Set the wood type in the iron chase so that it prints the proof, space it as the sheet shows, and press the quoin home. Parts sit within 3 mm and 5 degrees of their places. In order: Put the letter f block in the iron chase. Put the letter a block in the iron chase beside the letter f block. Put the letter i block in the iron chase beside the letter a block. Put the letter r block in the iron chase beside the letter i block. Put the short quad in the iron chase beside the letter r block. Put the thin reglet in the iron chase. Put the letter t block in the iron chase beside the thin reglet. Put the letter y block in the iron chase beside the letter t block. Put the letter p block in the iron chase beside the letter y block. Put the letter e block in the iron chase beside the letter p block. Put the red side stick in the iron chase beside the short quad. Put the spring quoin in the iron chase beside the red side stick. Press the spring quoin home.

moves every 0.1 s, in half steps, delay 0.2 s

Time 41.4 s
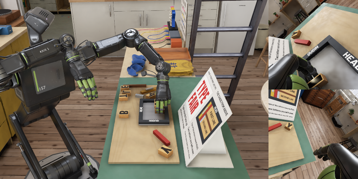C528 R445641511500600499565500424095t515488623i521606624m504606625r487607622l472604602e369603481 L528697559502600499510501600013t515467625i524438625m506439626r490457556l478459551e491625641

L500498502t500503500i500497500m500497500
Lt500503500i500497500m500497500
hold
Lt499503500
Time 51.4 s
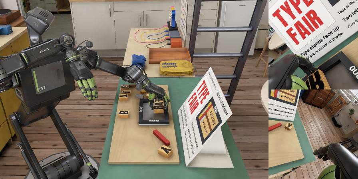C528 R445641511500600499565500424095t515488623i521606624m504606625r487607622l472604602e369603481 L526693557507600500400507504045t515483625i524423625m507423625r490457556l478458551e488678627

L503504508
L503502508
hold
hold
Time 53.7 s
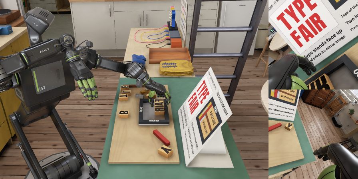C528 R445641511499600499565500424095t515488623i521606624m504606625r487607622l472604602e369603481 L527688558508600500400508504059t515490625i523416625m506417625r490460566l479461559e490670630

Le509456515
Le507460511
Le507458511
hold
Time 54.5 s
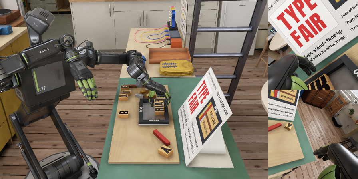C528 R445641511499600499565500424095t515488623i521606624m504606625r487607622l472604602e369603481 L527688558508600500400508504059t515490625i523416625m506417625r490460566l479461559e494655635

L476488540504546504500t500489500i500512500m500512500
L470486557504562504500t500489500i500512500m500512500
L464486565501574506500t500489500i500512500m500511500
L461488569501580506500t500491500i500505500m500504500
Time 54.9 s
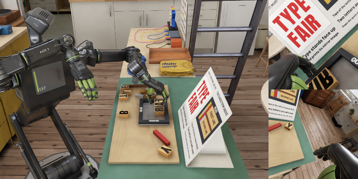C528 R445641511499600500565500424095t515488623i521606624m504606625r487607622l472604602e369603481 L524687564506600500404506526043t515483625i523425625m506425625r490460566l479461559e491652643

L461488567502580504500t500496500i500504500m500504500
L464492563502576504500t500500499i500501500m501500500
L468494559500570504500t500496498i500504499m500504499r500500499e441456553
L470498557500568504500t500499500i500501500m501500500r500500501e452474540
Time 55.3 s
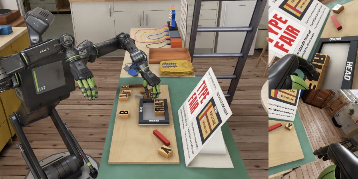C528 R445641511500600499565500424095t515488623i521606624m504606625r487607622l472604602e369604481 L516685578503600501434501575026t515474625i524433625m506433625r490460566l479461559e477637667

L473500556498568502500t501493499i500503499m500503499r500500499l500500499e461488530
L470504557498568502500t501488498i499504499m500504499r500500497l501500497e472504521
L466508561500574502500t501485496i499506498m499506498r500500497
L466508563500576502500t499505501i500498501m500498501r500500501l500500501
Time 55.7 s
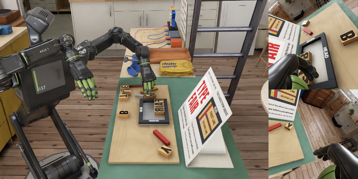C528 R445641511500600499565500424095t515488623i521606624m504606625r487607622l472604602e369603481 L510686591501600500479500598020t515470624i523436625m507435624r490460566l479461559e466631676

L469510555500568502500l500500502
L476508542500552502500t499511503
L486504521500528502500l500500501
L495500506
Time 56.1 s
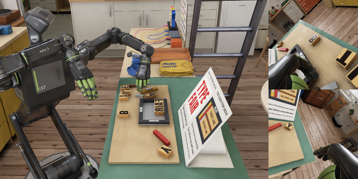C528 R445641511500600499565500424095t515488623i521606624m504606625r487607622l472604602e369603481 L503688604500600500530500595020t515470624i523435625m506435625r490460565l479461559e463632679

hold
hold
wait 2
L498500500
hold
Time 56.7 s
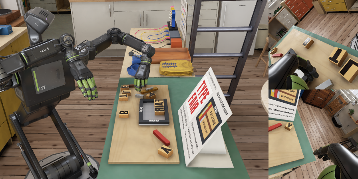C528 R445641511500600499565500424095t515488623i521606624m504606625r487607622l472604602e369603481 L502689605500600499537501593023t515472625i523435625m506434625r490460566l479461559e463633679

hold
L498514498
L496532496502502498500
L497536494
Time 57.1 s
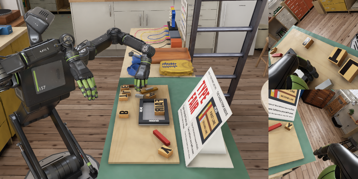C528 R445641511500600499565500424095t515488623i521606624m504606625r487607622l472604602e369603481 L502690605500600500537501593023t515472625i523435625m506434625r490460566l479461559e463633679

L496530496
L496528498
L498526500
L498514500
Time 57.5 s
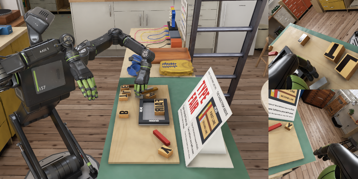C528 R445641511500600499565500424095t515488623i521606624m504606625r487607622l472604602e369603481 L502697605500600501538499592023t515472625i523435625m506434625r490460566l479461559e464633678

hold
L498498500
hold
Lt500494500i500505500m500505500
hold
Lt500494500i500505500m500505500
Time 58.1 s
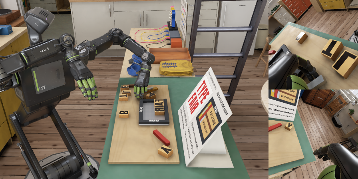C528 R445641511500600499565500424095t515488623i521606624m504606625r487607622l472604602e369603481 L502700605500600500538499592023t515472625i523435625m506434625r490460566l479461559e465633678

Lt500495500i500505500m500505500
Lt500500499i501500500m500505500
Lt501493498i500503499m500502499
Lt501486495i499506497m499504497r500500497l501499498
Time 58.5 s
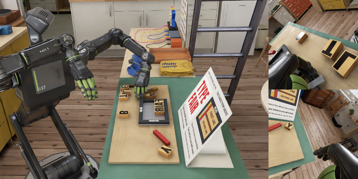C528 R445641511500600499565500424095t515488623i521606624m504606625r487607622l472604602e369603481 L502700605500600500538500592013t515467625i524440626m507439626r490460566l479461559e465633678

Lt502480493i498508497m499506496
Lt502482494i498508497r500500497l501500497
Lm500508497r500500497l500500498
Lt502484495i499509497l500500498
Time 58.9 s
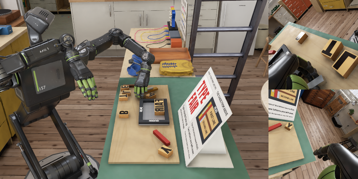C528 R445641511500600499565500424095t515488623i521606624m504606625r487607622l472604602e369603481 L502700605500600500538499592011t515465624i524440625m506440625r490460563l479460557e465633678

Lr500500497l500500498
hold
L498494498r500499497l500499498
L498472498
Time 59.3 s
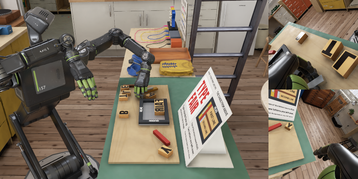C528 R445641511500600499565500424095t515488623i521606624m504606625r487607622l472604602e369603481 L502700605500600500538499592011t515466624i524440625m507440625r490460560l479460555e465633678

L500450496r500499498l500499498
L506440478500496500500
L514442455500492500500r499499498l500499498
L527456430500490500500
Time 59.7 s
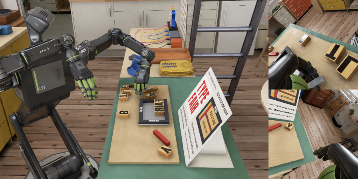C528 R445641511500600499565500424095t515488623i521606624m504606625r487607622l472604602e369603481 L502693604500600500538499593011t515466624i524440625m507440625r490459558l478459553e464633678

L532472413500486500500
L535484405500484500500r500498499
L535490405500484500500
L533496407500484500500
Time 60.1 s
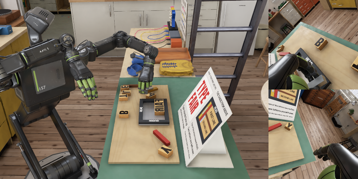C528 R445641511500600499565500424095t515488623i521606624m504606625r487607622l472604602e369603481 L508685588500600500529500596011t515466624i524440625m507440625r490458556l478458551e473636671

L533500411500486498500
L532506413500486498500
L532510413500486498500
L530514414500486498500e533514431
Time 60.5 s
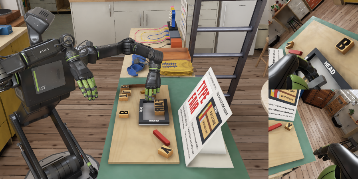C528 R445641511500600499565500424095t515488623i521606624m504606625r487607622l472604602e369603481 L516685568499600501518499598011t515466624i524440625m507440625r490457555l478458551e485643657

L530514418498486498500e527514432
L525512430498488498500e520512442
L519512448500490498500
L511504471
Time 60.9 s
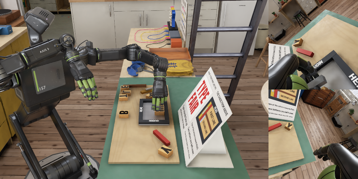C528 R445641511500600499565500424095t515488623i521606624m504606625r487607622l472604602e369603481 L523688549499600500508500600011t515466624i524440625m507440625r490457555l478458551e493648640

hold
L498498500
hold
L498500502
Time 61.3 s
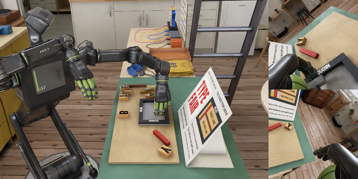C528 R445641511500600499565500424095t515488623i521606624m504606625r487607622l472604602e369603481 L525690544500600501504499600011t515466624i524440625m507440625r490457555l478458551e495649633

L499508506498498500500
L503518510498496500500
L501522508
L500520504t503484494m499508496
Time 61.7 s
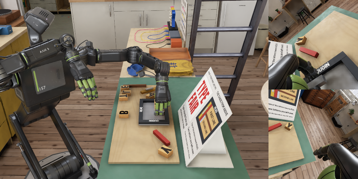C528 R445641511500600499565500424095t515488623i521606624m504606625r487607622l472604602e369603481 L526692545500600500503500600011t515466624i524440625m507440625r490457555l478458551e495649634

L500518500
L502516500
L502510500
L504502500
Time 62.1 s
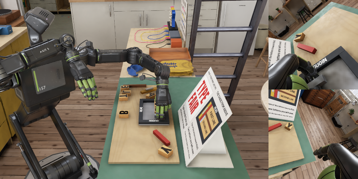C528 R445641511500600499565500424095t515488623i521606624m504606625r487607622l472604602e369603481 L527697545500600500503500600011t515466624i524440625m506440625r490457555l478458551e494651635

hold
hold
hold
Lt501492498i499505499m500504499
L500498500t499500500i500501500m500500501
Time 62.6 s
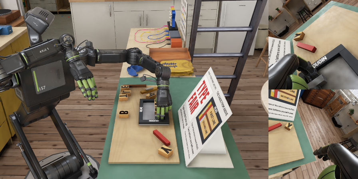C528 R445641511500600499565500424095t515488623i521606624m504606625r487607622l472604602e369603481 L527698546500600500503500600011t516466624i524440625m506440625r490457555l478458551e494651635

Lt500502500i500498500m500498500
Lt500502500i500497500m500497500
hold
Lm500497500
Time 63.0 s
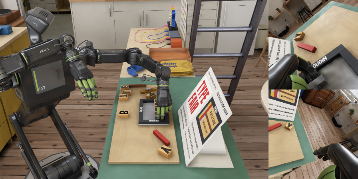C528 R445641511500600499565500424095t515488623i521606624m504606625r487607622l472604602e369603481 L527697545500600500503500600013t516467624i524438626m506440625r490457555l478458551e494651635

Lt499502500
Lt499503500m500497500
hold
Lt498504500m500496501
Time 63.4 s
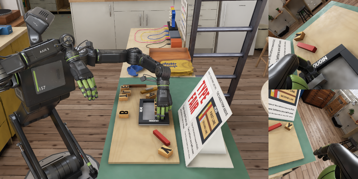C528 R445641511500600499565500424095t515488623i521606624m504606625r487607622l472604602e369603481 L527697545500600500503500600014t517467624i524437626m506439624r490457555l478458551e494651635

L498496498512500499500
L497492492532500499500t498505500
L497488488550502499500t499504501
L496486484566504498500t500501501
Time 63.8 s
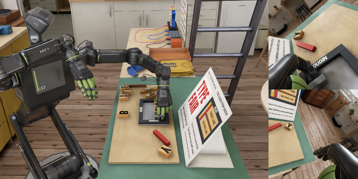C528 R445641511500600499565500424095t515488623i521606624m504606625r487607622l472604602e369603481 L528697545500600506502494600016t515468623i524437626m506438624r490457555l478458551e495651633

L495486485565502496500t501498501m500496502
L497494494549502497500t501498500
L497500506528502499500
L498508518m500495502
